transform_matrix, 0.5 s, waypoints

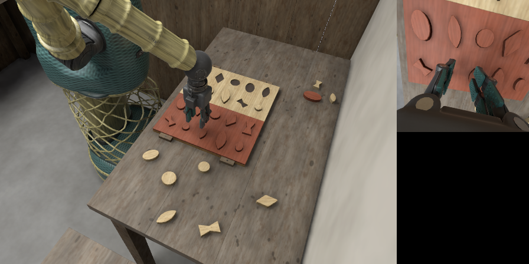R 583 -205 72, 0 1 -100, 100 -5 0, 43. Base. Camera 906 -813 852, -29 55 -78, 88 47 0
matrix: 0.053 0.999 -0.001 0.583 0.999 -0.053 0.006 -0.205 0.006 -0.002 -1.000 0.072; gripper: 0.043
base: 0.000 0.000 0.000

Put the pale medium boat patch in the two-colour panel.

matrix: 0.289 0.957 0.004 0.624 0.957 -0.289 0.000 -0.390 0.001 0.004 -1.000 0.071
